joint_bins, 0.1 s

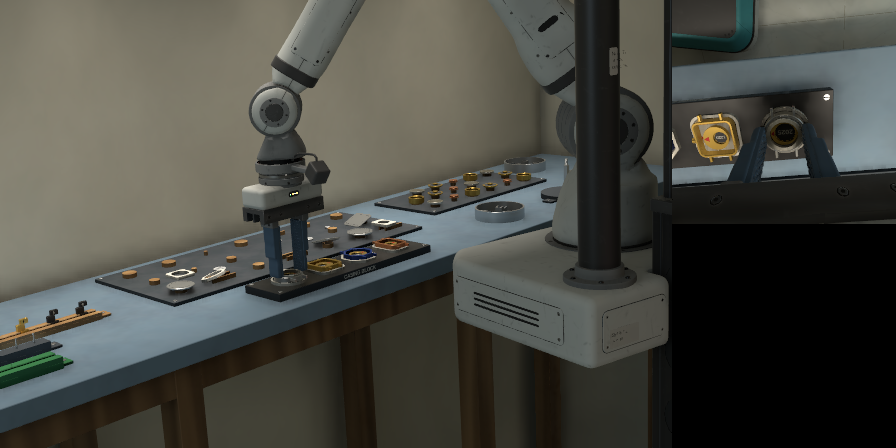R joints -57 27 120 0 33 47, 302 378 29, 0 0 -100, -18 98 0, 34. Torso joints 486. Camera -1034 1130 454, 82 -52 -23, -54 -84 -6

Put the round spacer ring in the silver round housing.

128 128 128 128 128 128 91 128
